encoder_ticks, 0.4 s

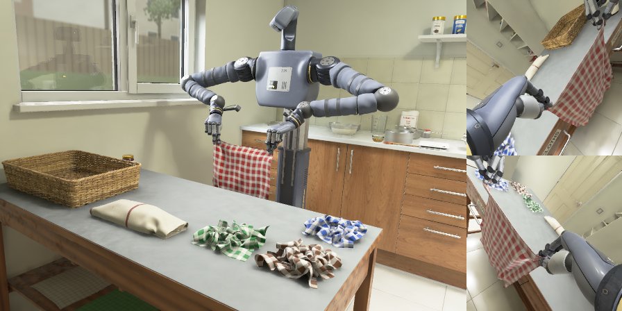R joints 49 70 -89 138 7 -46 66, 390 -160 190, 18 11 -98, 84 49 21, 0, tips 15 44 124, 25 51 126, 6 47 126, -10 42 56, -22 42 51. L joints 50 62 -90 139 6 -54 68, 389 128 189, 18 -11 -98, -85 48 -21, 0, tips 12 -47 122, 23 -43 123, 7 -53 129, -10 -43 56, -22 -42 51. Torso joints 827. Base. Camera 1664 813 463, -81 -55 -21, -57 82 4
2610,2840,1037,3620,2132,1524,2799,0,15,44,124,25,51,126,6,47,126,-10,42,56,-22,42,51,2622,2759,1019,3625,2112,1433,2826,0,12,-47,122,23,-43,123,7,-53,129,-10,-43,56,-22,-42,51,827,0,0,2048

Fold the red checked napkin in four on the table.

2614,2844,1043,3624,2143,1519,2794,0,21,80,102,17,30,116,4,29,113,-10,43,56,-22,42,51,2628,2764,1024,3631,2123,1430,2820,0,20,-78,104,17,-29,115,3,-28,113,-10,-43,56,-21,-42,51,780,0,0,2048
